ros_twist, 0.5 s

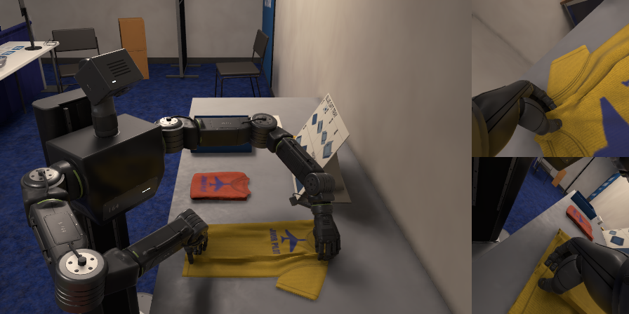R 305 47 14, 1 0 -100, -63 78 0, 21, tips 12 20 105, 17 54 105, 3 54 105, -10 54 102, -23 57 92. L 592 279 14, 0 0 -100, -71 71 0, 16, tips 13 -23 105, 18 -52 106, 3 -52 105, -11 -52 102, -23 -56 92. Base. Camera 956 -600 808, -54 70 -46, 79 61 1

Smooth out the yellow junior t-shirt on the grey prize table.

right_twist: {linear: {x: -0.008, y: 0.010, z: 0.000}, angular: {x: 0.00, y: 0.00, z: 0.00}}
right_gripper: {position: 0.001}
right_thumb: {thumb_x: 0.001, thumb_y: 0.016, thumb_z: 0.000}
right_index: {index_x: 0.000, index_y: -0.018, index_z: 0.000}
right_middle: {middle_x: 0.000, middle_y: -0.016, middle_z: 0.000}
right_ring: {ring_x: 0.000, ring_y: -0.013, ring_z: 0.000}
right_little: {little_x: 0.000, little_y: -0.019, little_z: 0.000}
left_twist: {linear: {x: -0.008, y: 0.009, z: -0.002}, angular: {x: 0.00, y: 0.00, z: 0.00}}
left_gripper: {position: 0.000}
left_thumb: {thumb_x: 0.001, thumb_y: -0.016, thumb_z: 0.000}
left_index: {index_x: 0.000, index_y: 0.018, index_z: 0.000}
left_middle: {middle_x: 0.000, middle_y: 0.015, middle_z: 0.000}
left_ring: {ring_x: 0.000, ring_y: 0.015, ring_z: 0.000}
left_little: {little_x: 0.000, little_y: 0.018, little_z: 0.000}
cmd_vel: {linear: {x: 0.000, y: 0.000}, angular: {z: 0.000}}
